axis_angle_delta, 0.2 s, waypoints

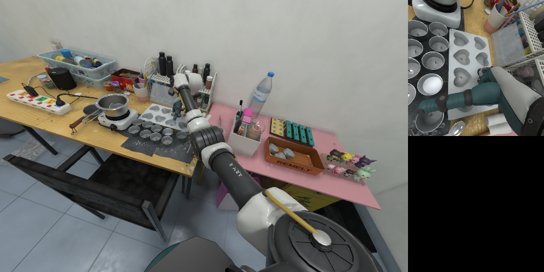R 692 -372 52, -28 3 -96, 96 9 -27, 96, tips 95 -23 82, 20 42 63, 6 134 118, -12 103 122, -21 37 55. Base. Head -38 36. Camera 169 -57 543, 49 -49 -72, -60 -79 13

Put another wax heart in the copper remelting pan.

position: 0.0 0.0 0.0; gripper: 9.6; thumb: 0.0 0.1 0.1; index: 0.0 0.0 0.0; middle: 0.0 0.6 -0.4; ring: -0.1 -0.4 0.1; little: 0.0 0.0 0.0
base: 0.0 0.0 0.0
